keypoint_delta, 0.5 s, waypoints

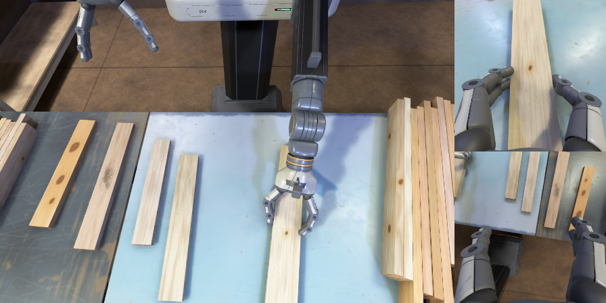R -257 349 458, 4 91 -41, -99 -3 -16, 126, tips 0 -75 146, 12 74 147, -12 74 147. L 120 615 132, -13 69 -71, -96 10 27, 61, tips 0 42 145, 12 -34 147, -12 -38 147. Camera 637, -4 87 48, 100 5 0

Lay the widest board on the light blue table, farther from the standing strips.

R501499501 L500473501514498494484500502t500494500i500503500m500507500
